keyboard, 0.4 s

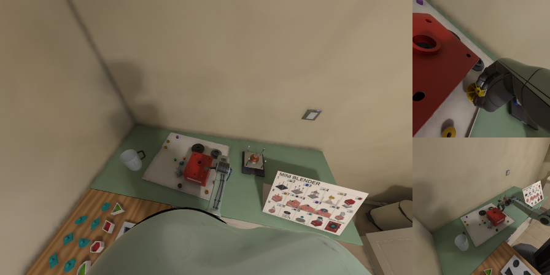R 99 900 485, 1 100 2, 21 -2 98, 30, tips 19 31 148, 32 80 150, 8 81 149, -13 51 68. Base. Head -29 49. Camera 953, 0 76 65, 100 0 0

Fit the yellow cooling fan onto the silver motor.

> r13 x15
